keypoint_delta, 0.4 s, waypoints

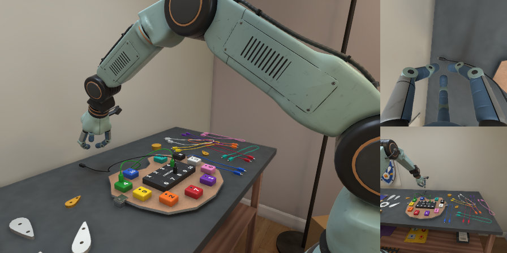R -334 275 728, -37 84 40, 44 54 -72, 21, tips 0 -19 147, 16 9 146, -16 9 147. Base. Camera 1143, 1 27 96, 100 -3 0

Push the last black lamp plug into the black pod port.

R472561497484478514484482532m500500500 B500500500
